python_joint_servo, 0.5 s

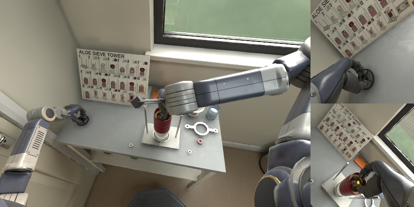R joints 30 101 -97 122 58 -81 97, 419 -66 237, 0 0 -100, 100 1 0, 19, tips 15 30 124, 24 64 125, 7 65 125, -10 40 64, -21 39 58. L joints 67 42 -70 74 50 -55 -19, 548 365 29, 0 0 -100, -98 21 0, 14, tips 15 -32 124, 23 -61 125, 7 -62 125, -10 -40 60, -21 -39 54. Torso joints 607. Base. Head -5 52. Camera 109 -6 681, 62 -6 -79, -9 -100 0
right.servo_j([0.531, 1.762, -1.687, 2.129, 1.015, -1.411, 1.694])
right.gripper.move(0.019)
right.move_thumb(0.015, 0.030, 0.124)
right.move_index(0.024, 0.064, 0.125)
right.move_middle(0.007, 0.065, 0.125)
right.move_ring(-0.010, 0.040, 0.064)
right.move_little(-0.021, 0.039, 0.058)
left.servo_j([1.177, 0.728, -1.214, 1.283, 0.872, -0.960, -0.335])
left.gripper.move(0.014)
left.move_thumb(0.015, -0.032, 0.124)
left.move_index(0.023, -0.061, 0.125)
left.move_middle(0.007, -0.062, 0.125)
left.move_ring(-0.010, -0.040, 0.060)
left.move_little(-0.021, -0.039, 0.054)
torso.move(0.607)
base.move(0.000, 0.000, 0.000)
head.move(-0.089, 0.900)

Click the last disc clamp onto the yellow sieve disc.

right.servo_j([0.608, 1.801, -1.647, 2.152, 1.069, -1.428, 1.698])
right.gripper.move(0.065)
right.move_thumb(0.015, 0.003, 0.124)
right.move_index(0.024, 0.091, 0.125)
right.move_middle(0.007, 0.090, 0.125)
right.move_ring(-0.010, 0.041, 0.066)
right.move_little(-0.021, 0.039, 0.060)
left.servo_j([1.170, 0.709, -1.229, 1.369, 0.811, -1.000, -0.250])
left.gripper.move(0.001)
left.move_thumb(0.016, -0.041, 0.121)
left.move_index(0.023, -0.057, 0.124)
left.move_middle(0.006, -0.057, 0.123)
left.move_ring(-0.010, -0.041, 0.057)
left.move_little(-0.021, -0.041, 0.052)
torso.move(0.609)
